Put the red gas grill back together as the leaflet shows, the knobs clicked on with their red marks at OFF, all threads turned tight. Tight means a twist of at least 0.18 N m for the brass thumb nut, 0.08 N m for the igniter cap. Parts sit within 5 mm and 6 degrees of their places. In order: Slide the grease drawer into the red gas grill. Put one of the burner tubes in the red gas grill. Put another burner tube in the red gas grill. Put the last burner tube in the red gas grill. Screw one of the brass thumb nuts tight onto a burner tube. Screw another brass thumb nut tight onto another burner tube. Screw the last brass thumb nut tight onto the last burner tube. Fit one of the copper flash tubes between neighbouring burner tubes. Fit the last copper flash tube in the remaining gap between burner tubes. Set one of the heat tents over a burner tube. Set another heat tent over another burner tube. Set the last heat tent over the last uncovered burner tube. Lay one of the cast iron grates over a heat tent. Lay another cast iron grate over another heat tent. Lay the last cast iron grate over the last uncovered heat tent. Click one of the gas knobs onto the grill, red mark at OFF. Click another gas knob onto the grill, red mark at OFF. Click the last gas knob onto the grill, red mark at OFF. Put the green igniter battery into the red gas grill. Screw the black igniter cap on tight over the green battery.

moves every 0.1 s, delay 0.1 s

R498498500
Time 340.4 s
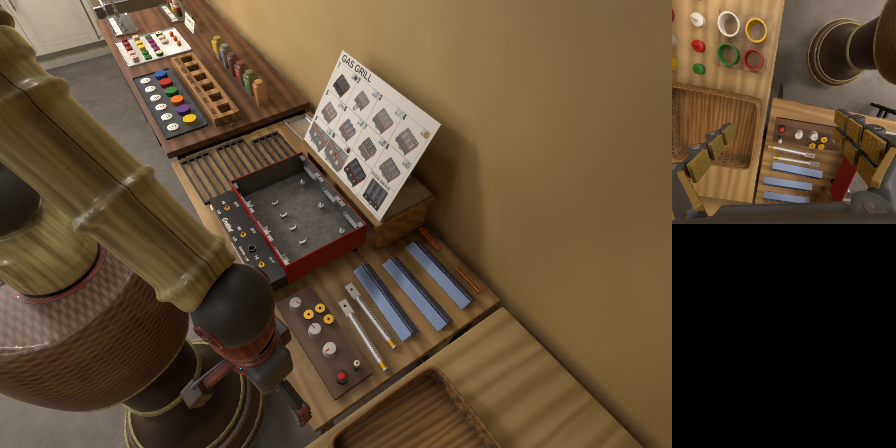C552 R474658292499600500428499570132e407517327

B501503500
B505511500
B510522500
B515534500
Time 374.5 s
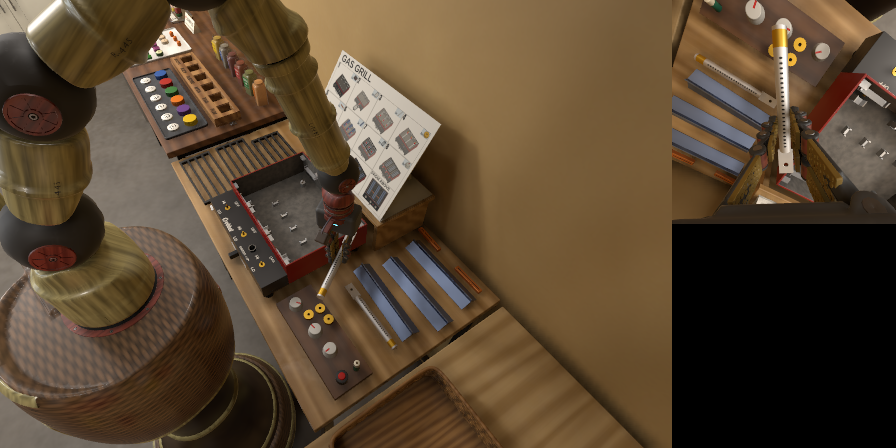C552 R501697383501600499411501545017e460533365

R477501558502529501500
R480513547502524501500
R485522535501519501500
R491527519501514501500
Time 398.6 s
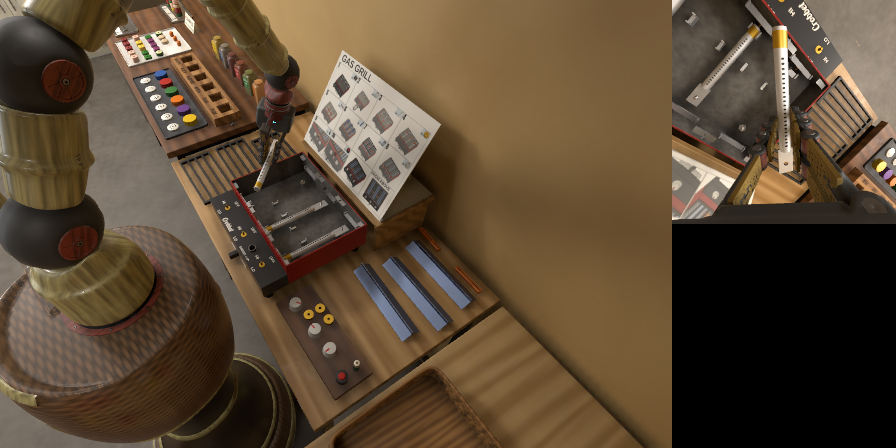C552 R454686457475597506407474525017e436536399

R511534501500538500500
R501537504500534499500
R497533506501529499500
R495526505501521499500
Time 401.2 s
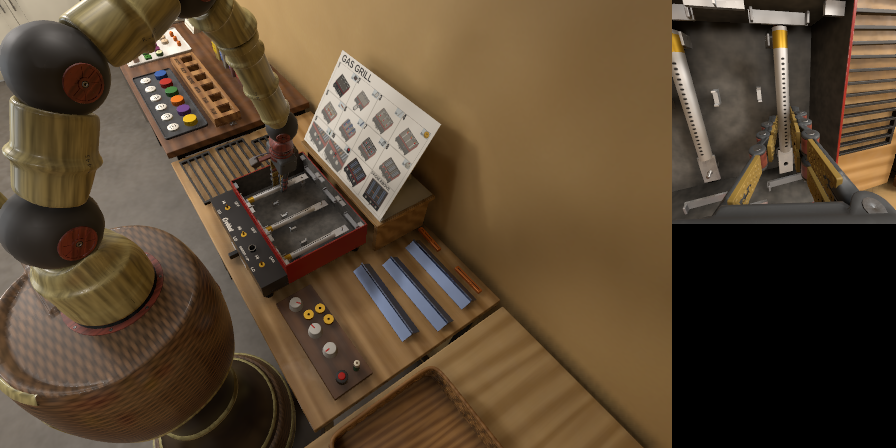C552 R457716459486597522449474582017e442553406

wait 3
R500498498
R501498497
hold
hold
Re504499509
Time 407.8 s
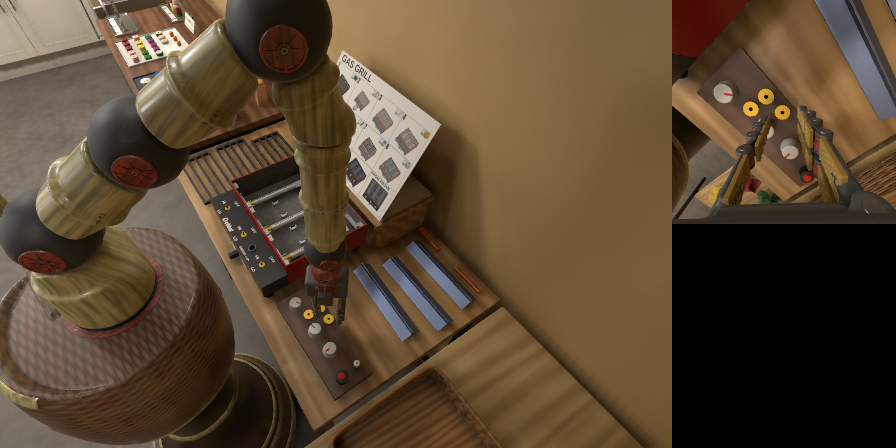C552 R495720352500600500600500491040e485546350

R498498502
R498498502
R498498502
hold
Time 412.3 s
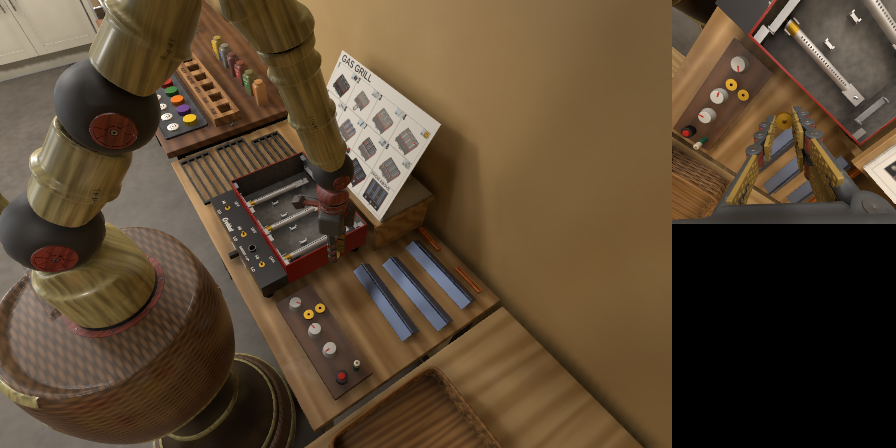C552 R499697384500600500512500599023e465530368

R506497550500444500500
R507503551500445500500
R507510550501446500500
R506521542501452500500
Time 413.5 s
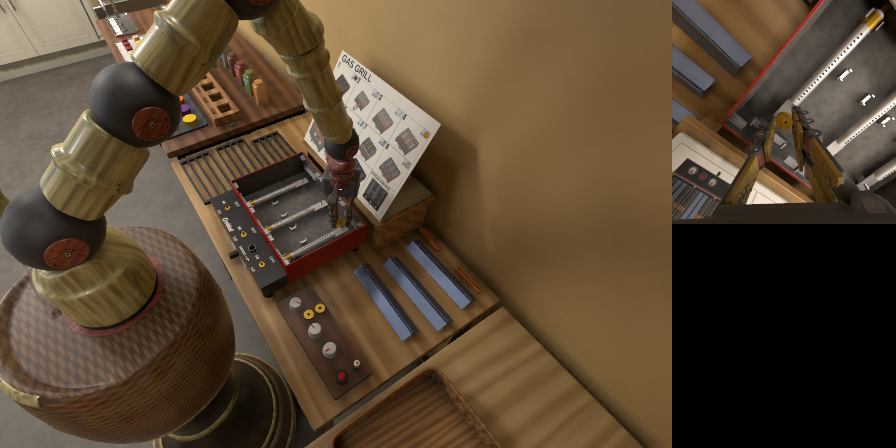C552 R504711419500600500403500523023e467547391

hold
hold
R500498498
hold
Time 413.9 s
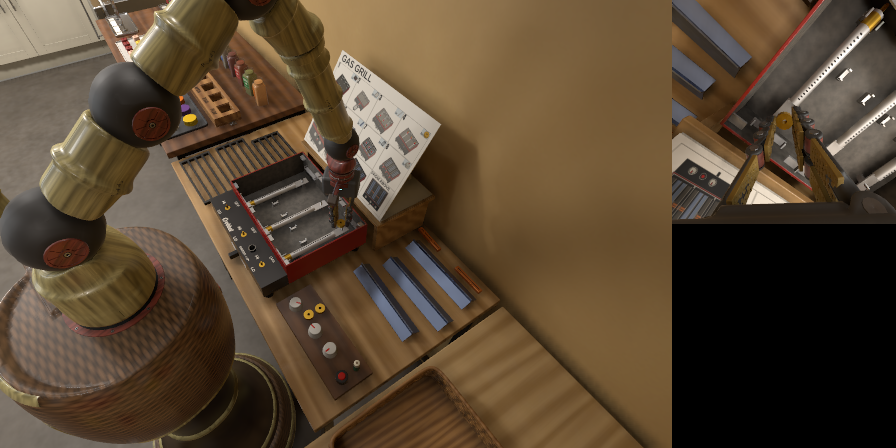C552 R504712419500600500403500523023e468548391

R500498498
hold
hold
hold
R501500500500501500500
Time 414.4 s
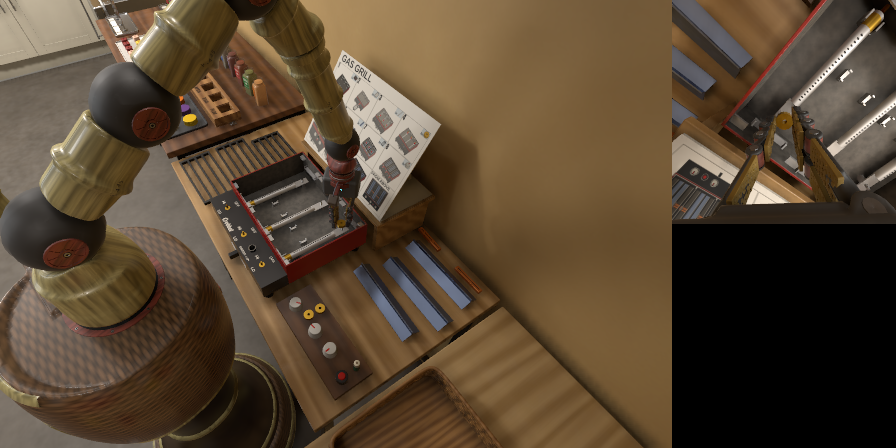C552 R504712419500600500403500523023e468547391

R502502500
R501503500501501500500
R500504499
R500506499
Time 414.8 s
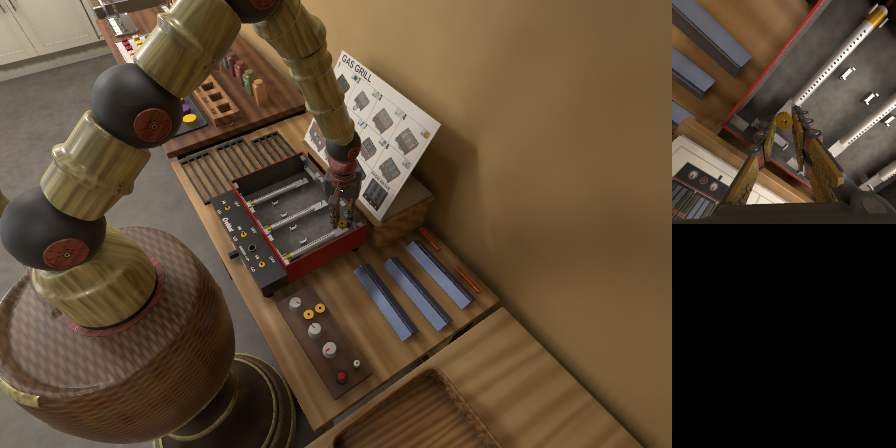C552 R505713419500600500403500524023e468549391

R500508499
R500507500
R500504500500504500500
R499502499500523500500
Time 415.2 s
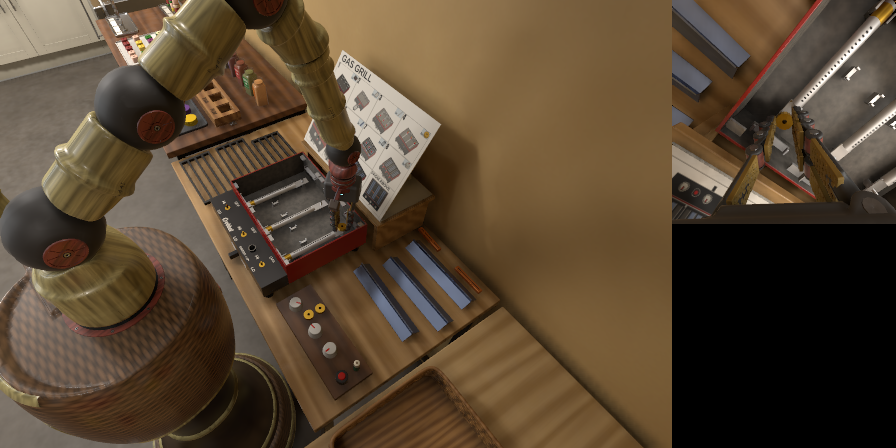C552 R505716419500600500403500525023e470551392

R499503499500545500500
R499503499500558500500
R499502499500558500500
R499502499500538500500
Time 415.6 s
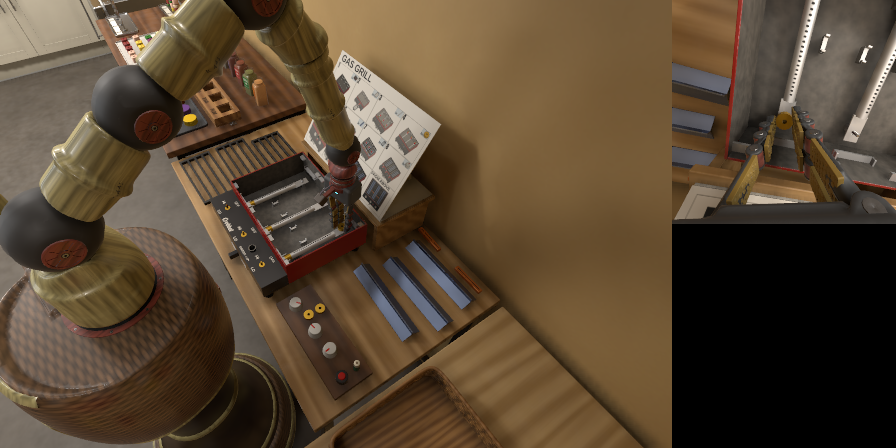C552 R505716419500600500434500575023e470551392

R499502499501517500500
hold
hold
R499502499500500500500
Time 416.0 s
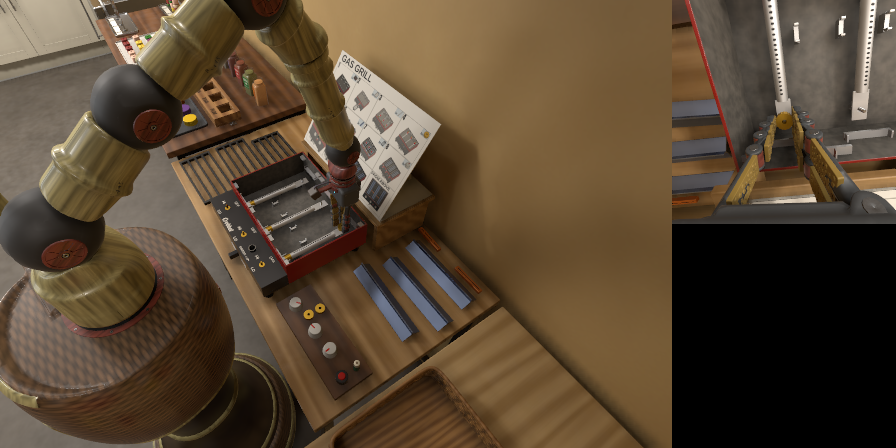C552 R505716419500600500454500589023e470551392

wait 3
R499502499500500500510
R499502499500500500505
hold
hold
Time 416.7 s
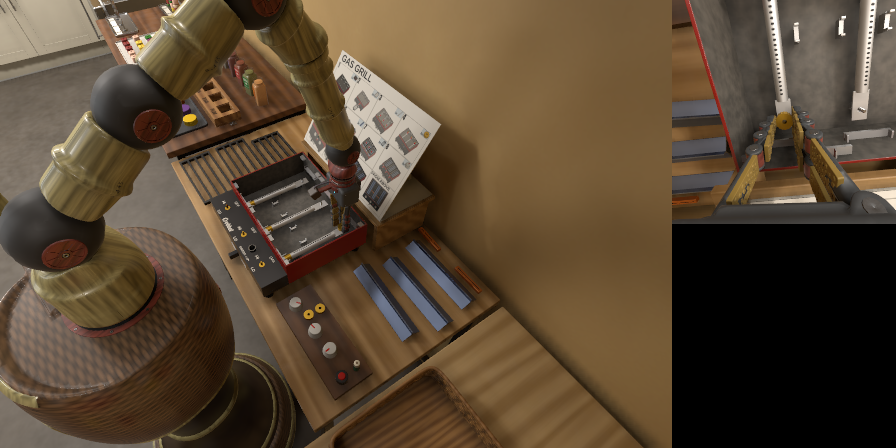C552 R505716419500600500454500589023e470551392

hold
R500498499
R496497498500494500500
R491496498500483500500
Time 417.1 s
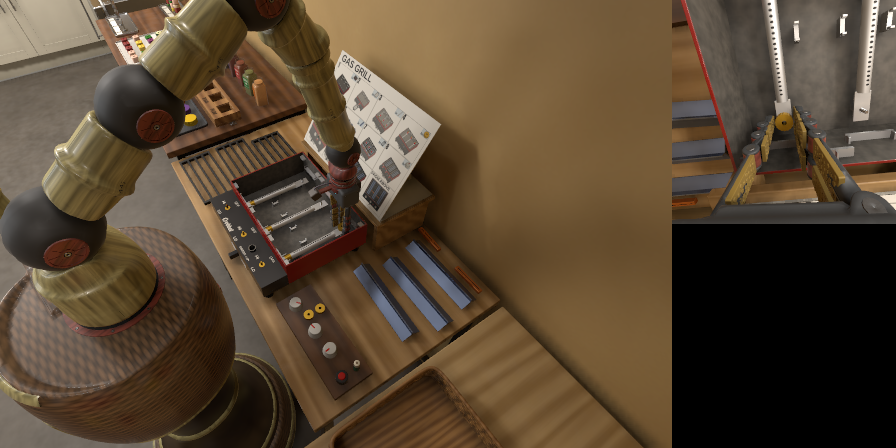C552 R505717419500600500454500589028e470552392

R487496493500477500500
R485497485500477500500
R488498482500483500500
R496498486
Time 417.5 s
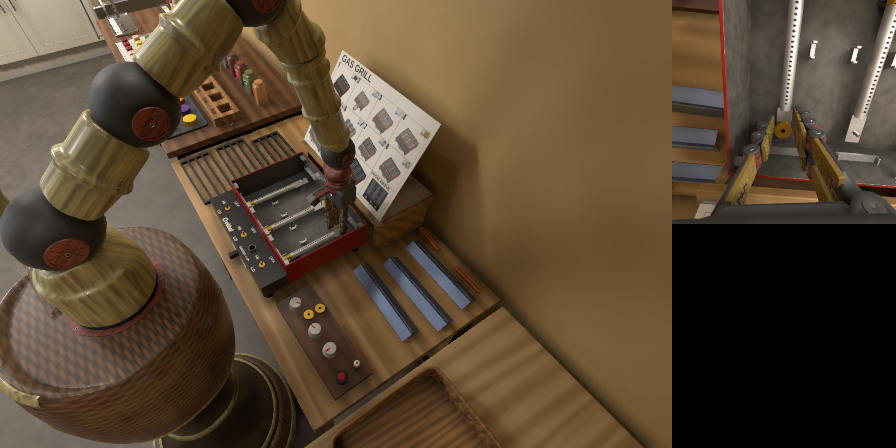C552 R501716417500600500432500574028e469550391

R507498497
R513499508
R516499515
R520499518
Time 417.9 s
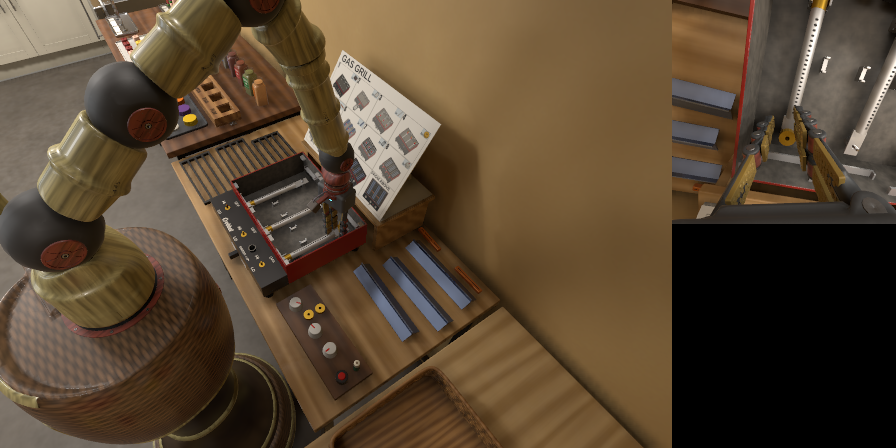C552 R501716414499600500427499568029e470550390

R514499515
R504498510
R494498503
R486498493
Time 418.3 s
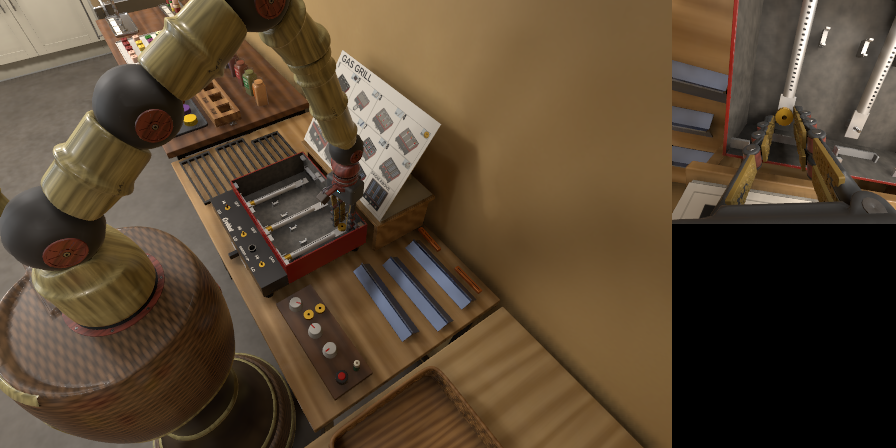C552 R506716421499600500427500568028e470552392

R482498485
R481499479
R485499481
R496498487
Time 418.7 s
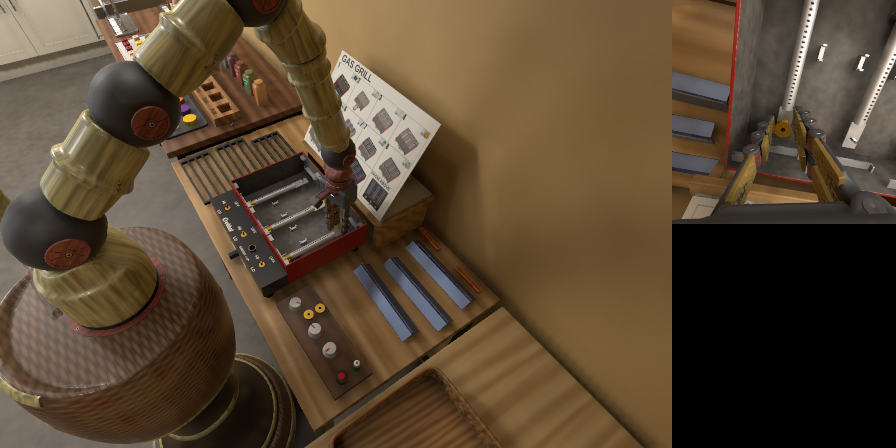C552 R501716416500600500427500568028e469550391

R506499497
R513499508
R516499515
R520499518
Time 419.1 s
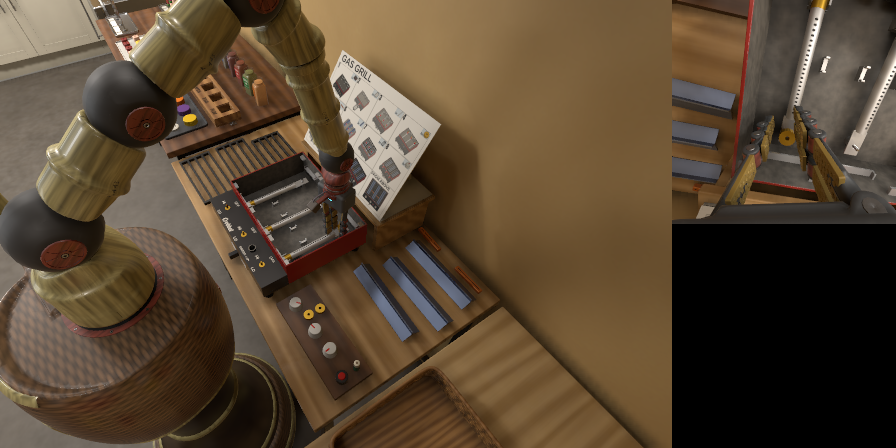C552 R501716414499600500427499568029e470550390

R514499515
R503498510
R494498503
R486498492
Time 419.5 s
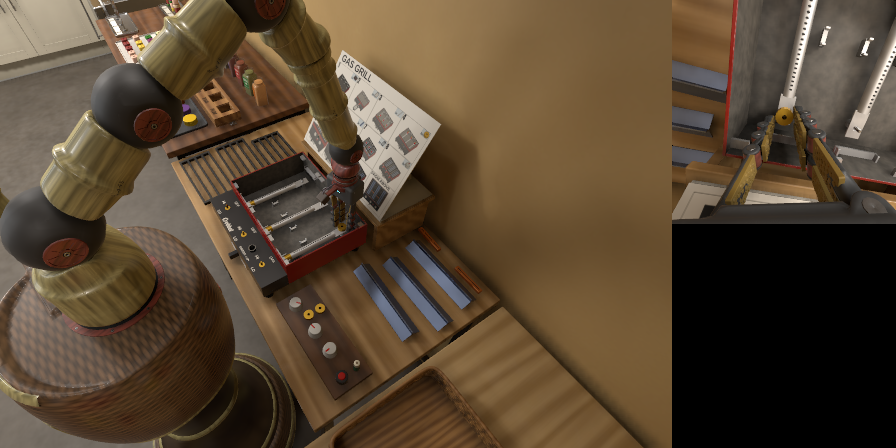C552 R506716421499600500427500569028e470552393

R483498484
R481498480
R486498482
R496499487
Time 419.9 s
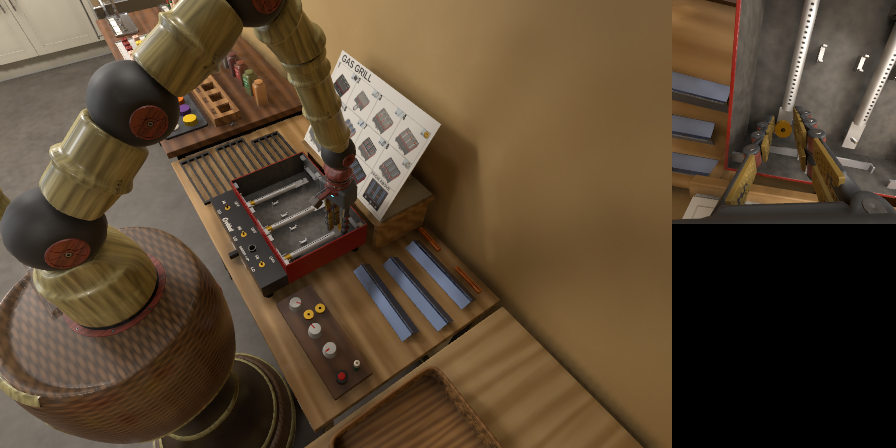C552 R501716416500600500427500569028e469550391

R506499497
R513499508
R516499515
R520499518
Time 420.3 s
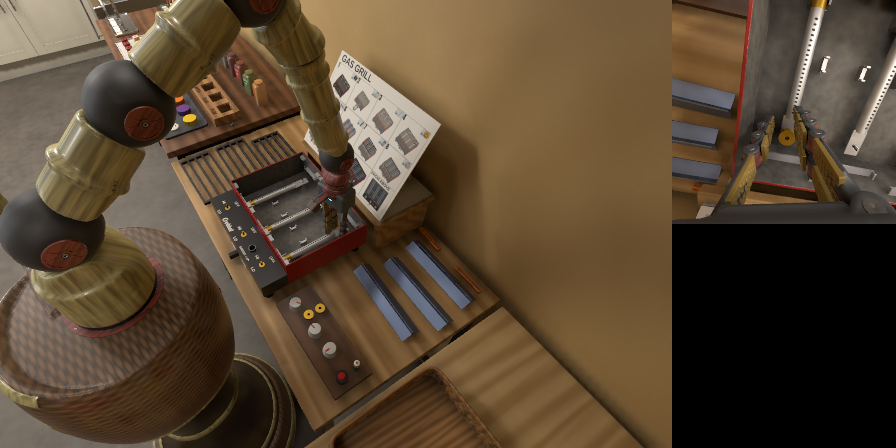C552 R501716414499600500427499568029e470550390

R514499514
R503498510
R493498502
R486498493
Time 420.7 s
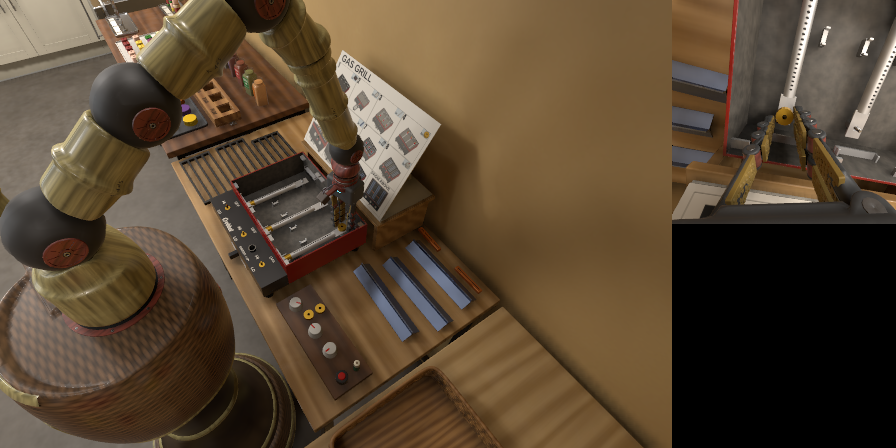C552 R506716421499600500427500569028e470552392

R483499484
R481499480
R485499482
R496498487
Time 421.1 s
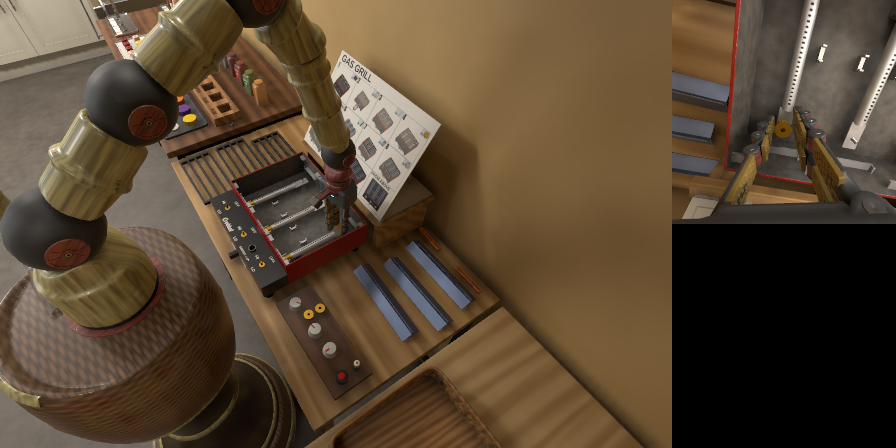C552 R501716416500600500427500569028e469550391

R507499497
R513499507
R516499515
R520498518
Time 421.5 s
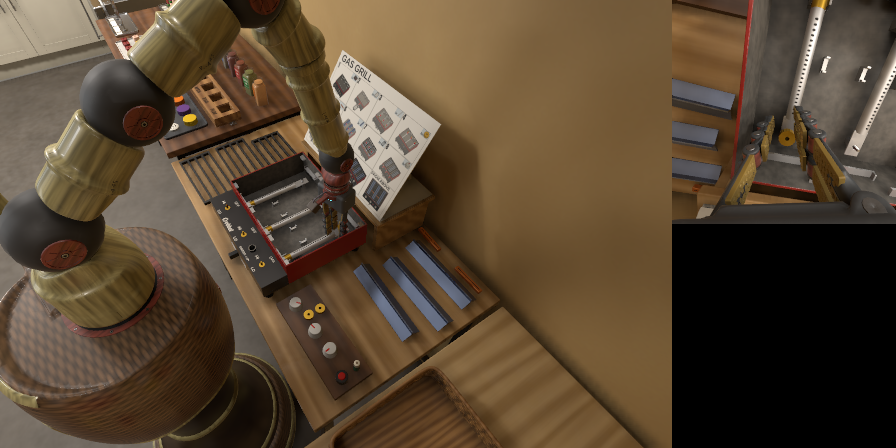C552 R501717414499600500427499568029e470550390

R516498513
R509498505
hold
hold
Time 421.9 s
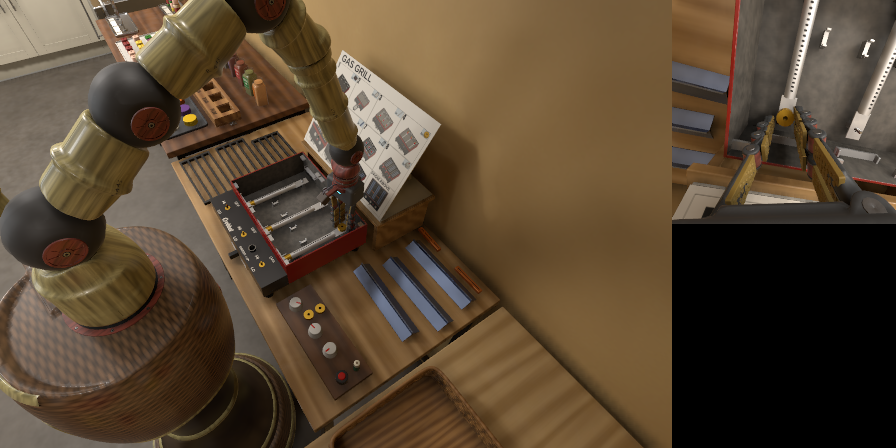C552 R506717420499600500427499569029e470553392

R498498501
R494498503
R489498498
R485498489
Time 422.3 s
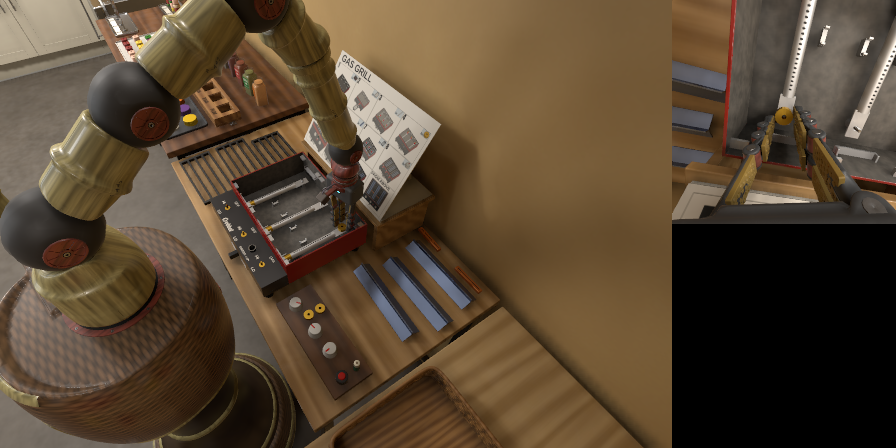C552 R506717421499600500427500569028e470552393

R482498482
R482499479
R490499484
R500499491
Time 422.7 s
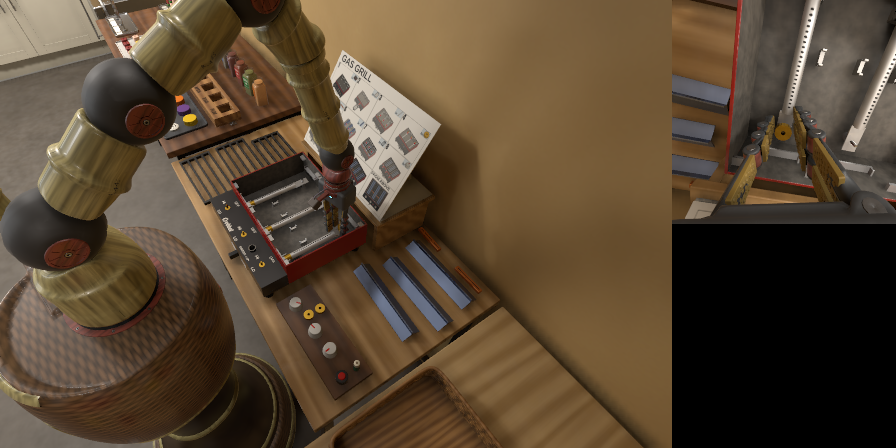C552 R500716415500600500427500569028e469550391

R510499503
R515499512
R518498517
R518498517
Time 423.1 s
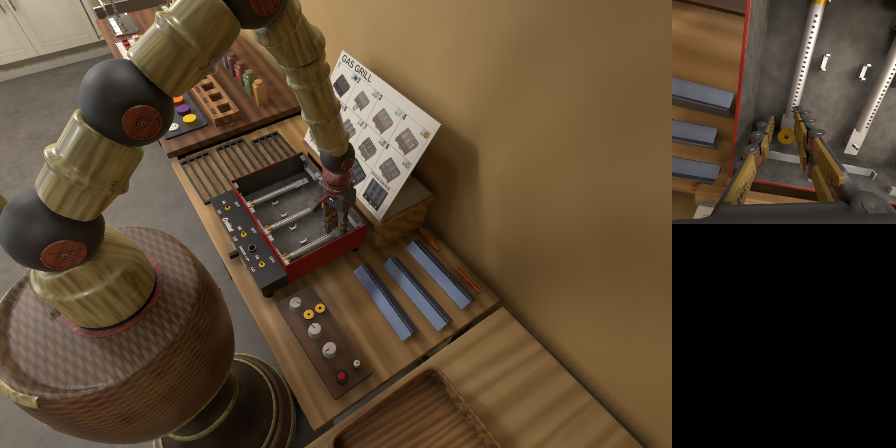C552 R502717415499600500427499568029e470551391

R510498512
R499498507
R489498498
R484498489
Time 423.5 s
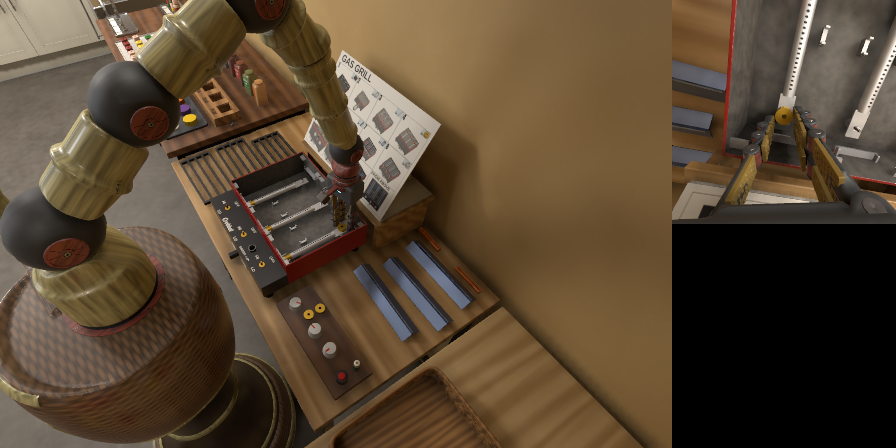C552 R506717421499600500427500569028e470553393

R482498482
R482498480
R490498484
R500499491
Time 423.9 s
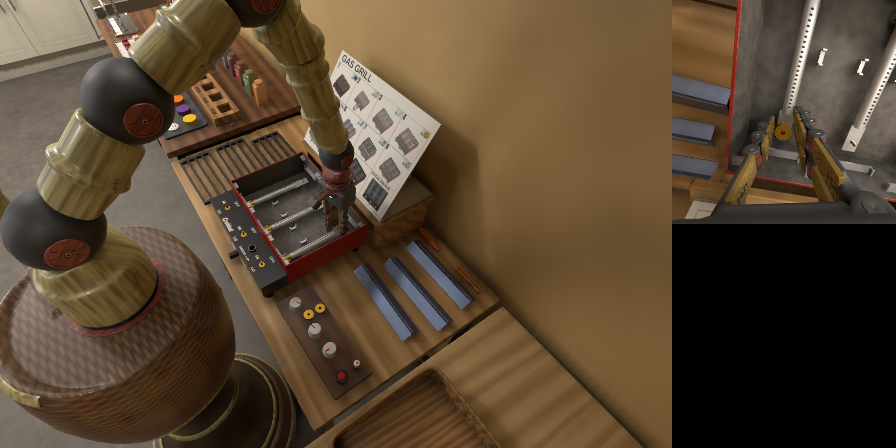C552 R500716415500600500427500569028e468550391

R511500502
R516499512
R518499517
R518498517
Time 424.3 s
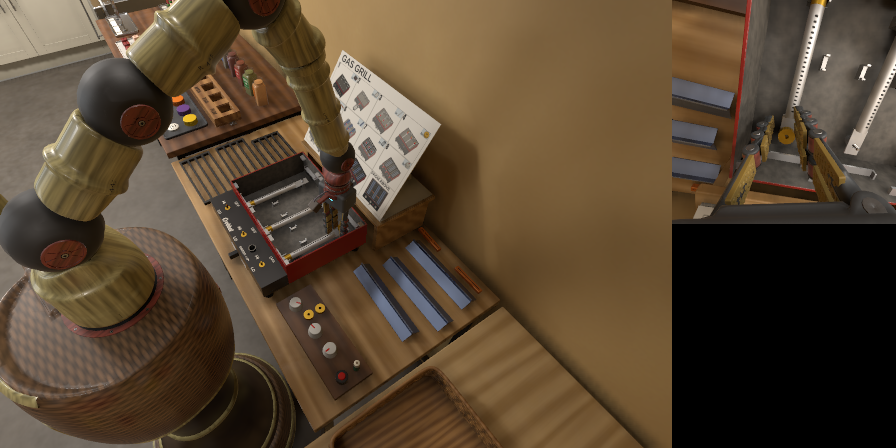C552 R502717415499600500427499568029e470551391

R509498512
R498498507
R489498498
R484498489
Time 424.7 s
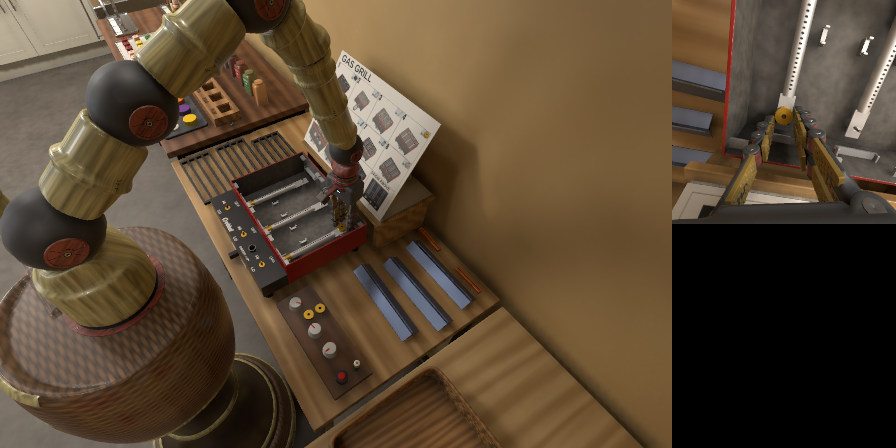C552 R506717421499600500427500569028e470553393

R482498482
R482499479
R491499484
R501499491
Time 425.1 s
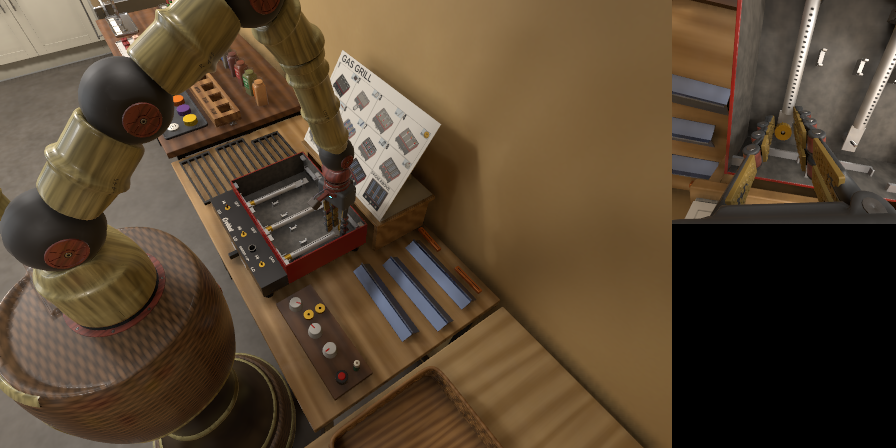C552 R500717415500600500427500569028e468550391

R510499503
R514499512
R518498518
R518498517
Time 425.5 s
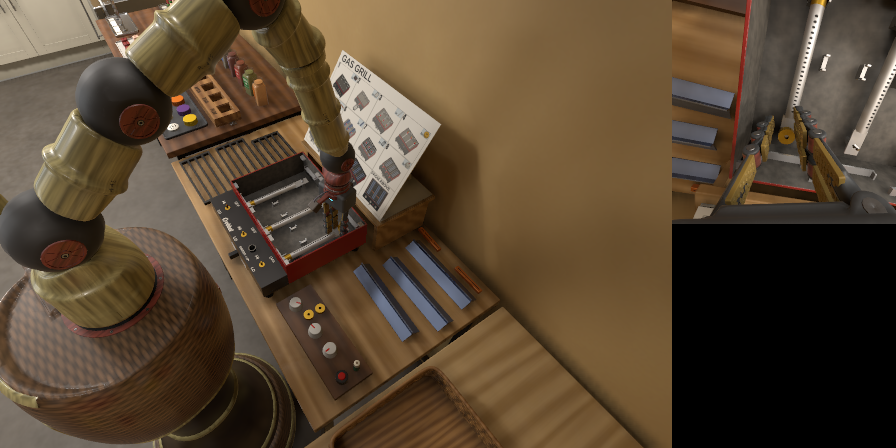C552 R502717415499600500427499568029e470551391

R510498512
R498498507
R489498498
R484498489
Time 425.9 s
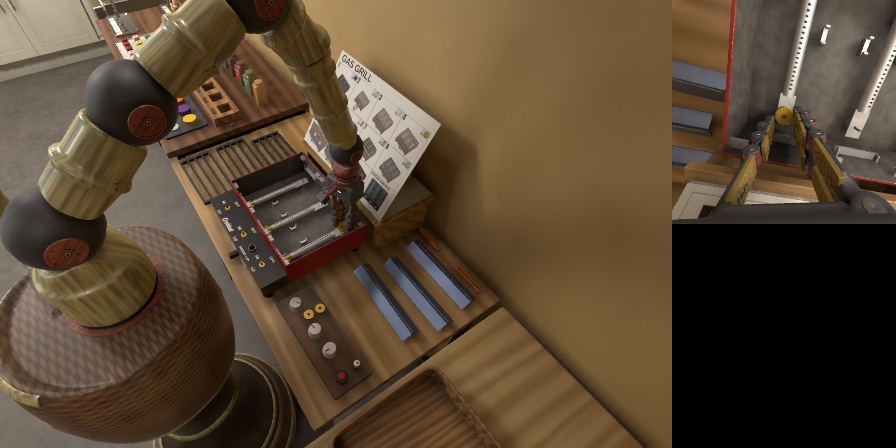C552 R506717421499600500427500569028e470553392

R482498482
R482498480
R490498484
R500499491
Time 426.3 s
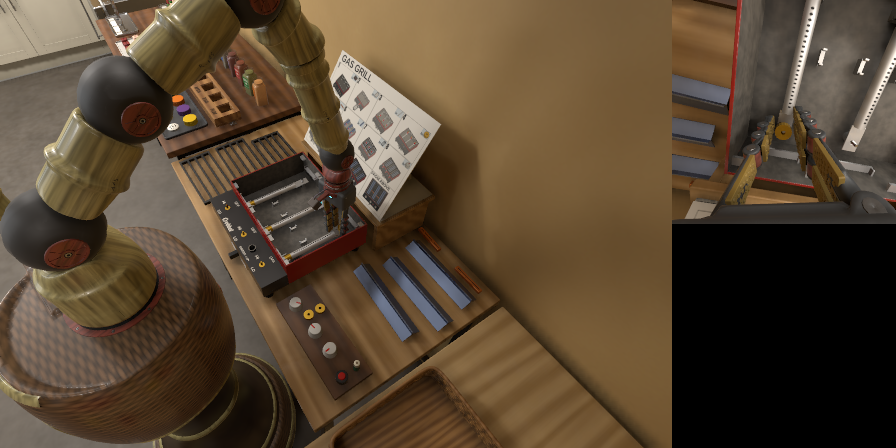C552 R500717415500600500427500569028e468550391

R511499503
R515499511
R519498517
R519498516
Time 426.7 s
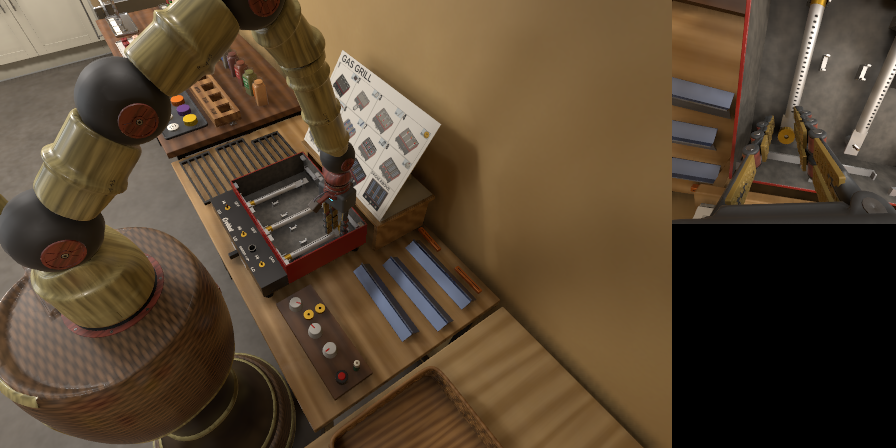C552 R502717415499600500427499568029e469551390

R513498509
hold
hold
hold
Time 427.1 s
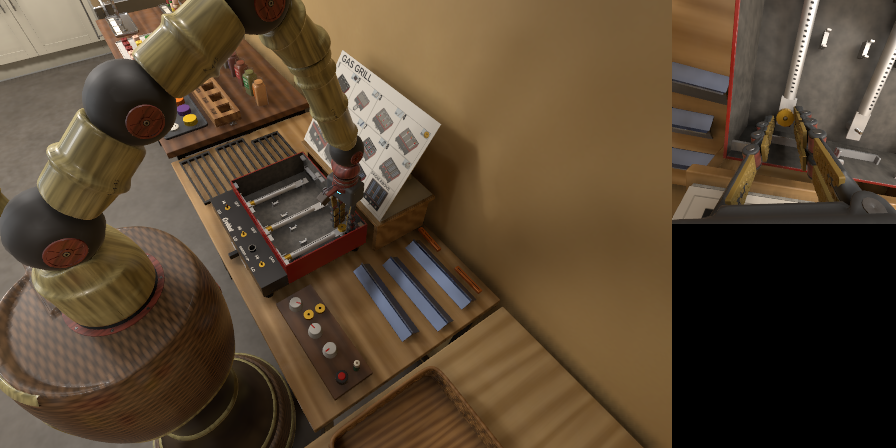C552 R506717420499600499427499569029e470553392

R500497503
R496497504
R490498498
R484499488
